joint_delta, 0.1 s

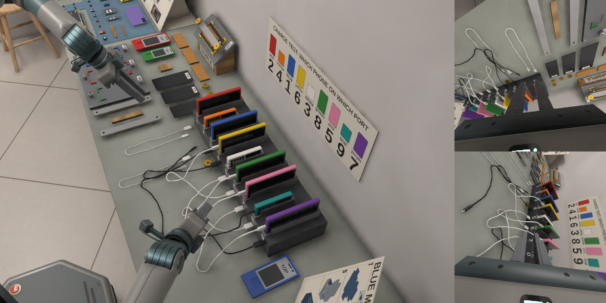R joints 39 59 -64 111 -124 21 -59, 628 -194 152, 58 64 -50, 63 3 77, 18. L joints 80 61 -97 128 -132 64 -117, 588 266 211, 51 -13 -85, 26 97 0, 26. Torso joints 842. Base. Camera 435 -801 1122, 26 60 -75, 92 -40 0

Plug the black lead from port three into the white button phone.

R586488478547584720617500 B500500500
